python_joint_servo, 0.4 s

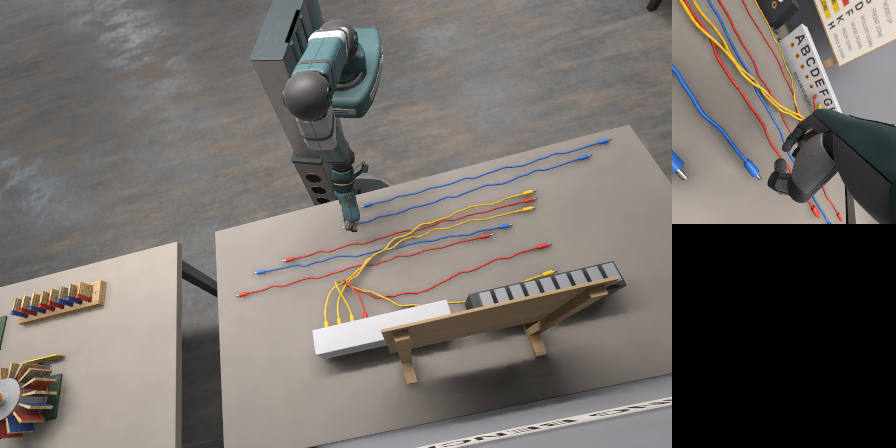R joints 84 60 140 -58 -29, 90 -339 882, -28 -11 -95, 47 -88 -4, 6, tips 17 32 106, 18 62 108, 6 43 74. Torso joints 817. Base. Camera 372 -839 2004, -25 39 -89, 96 21 -18
arm.servo_j([1.472, 1.055, 2.441, -1.020, -0.502])
arm.gripper.move(0.006)
arm.move_thumb(0.017, 0.032, 0.106)
arm.move_index(0.018, 0.062, 0.108)
arm.move_middle(0.006, 0.043, 0.074)
torso.move(0.817)
base.move(0.000, 0.000, 0.000)

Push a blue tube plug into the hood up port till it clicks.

arm.servo_j([1.497, 1.096, 2.468, -1.114, -0.444])
arm.move_middle(0.006, 0.044, 0.073)
